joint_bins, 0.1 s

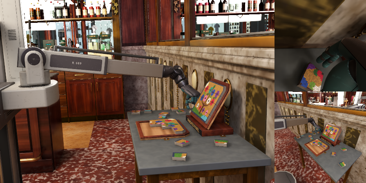R joints -11 81 307 -35 -66 72, 893 78 32, 0 0 -100, 64 -77 0, 60, tips 15 10 122, 24 84 123, 7 85 123, -9 31 79, -18 32 70. Torso joints 597. Base. Camera 312 -1484 410, 16 97 -16, 98 -17 -4

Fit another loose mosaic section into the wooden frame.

128 127 129 128 128 129 146 128 129 128 128 127 128 128 127 128 128 128 128 128 128 128 128 128 128 128
